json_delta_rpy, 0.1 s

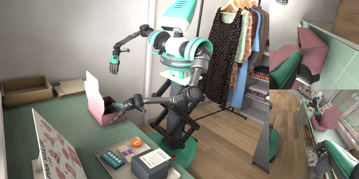R 341 -386 900, -1 0 -100, 64 77 0, 51, tips 15 14 125, 21 80 125, 4 80 125, -12 80 122, -27 82 109. L 655 125 791, 73 -4 -68, 9 100 4, 34, tips 14 -22 125, 21 -71 125, 4 -71 125, -12 -72 121, -27 -74 109. Base. Camera 1115 1079 1440, -51 -77 -39, -84 54 3

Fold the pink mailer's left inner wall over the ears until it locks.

{"left": {"position": {"x": -0.8, "y": 0.4, "z": 13.8}, "rotation": {"roll": -0.1, "pitch": 0.4, "yaw": 0.5}, "grip": 0.45, "thumb": {"thumb_x": 0.9, "thumb_y": 6.1, "thumb_z": 0.0}, "index": {"index_x": 0.0, "index_y": -6.0, "index_z": 0.0}, "middle": {"middle_x": 0.0, "middle_y": -5.9, "middle_z": 0.0}, "ring": {"ring_x": 0.0, "ring_y": -6.6, "ring_z": 0.0}, "little": {"little_x": 0.4, "little_y": -6.5, "little_z": 0.2}}}
